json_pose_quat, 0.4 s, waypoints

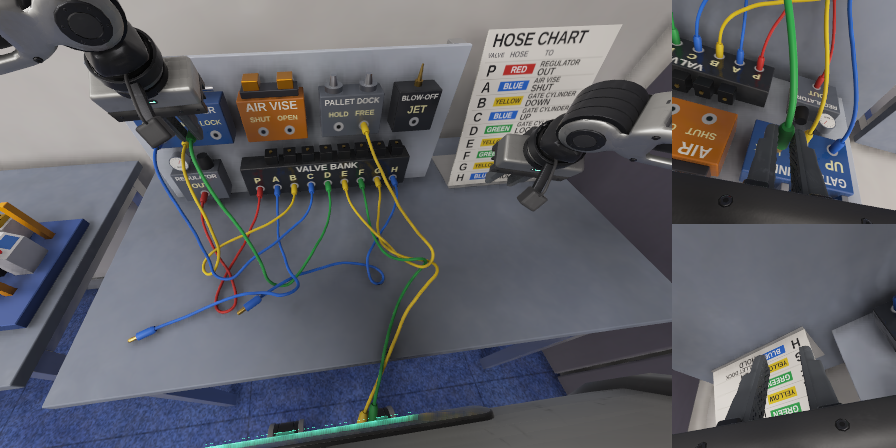R 449 -379 178, 47 -17 -87, 34 94 0, 30. L 511 182 283, 47 4 -88, -9 100 0, 13. Base. Head -7 52. Camera 114 -9 513, 61 -8 -79, -12 -99 0
{"right": {"position": [0.449, -0.379, 0.178], "rotation": [0.253, 0.167, 0.952, -0.043], "gripper": 0.030}, "left": {"position": [0.511, 0.182, 0.283], "rotation": [0.244, -0.043, 0.969, 0.010], "gripper": 0.013}, "base": [0.000, 0.000, 0.000], "head": [-0.122, 0.907]}

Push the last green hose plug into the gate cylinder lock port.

{"left": {"position": [0.556, 0.182, 0.233], "rotation": [0.268, -0.003, 0.963, 0.001], "gripper": 0.000}, "base": [0.000, 0.000, -0.001], "head": [-0.123, 0.904]}
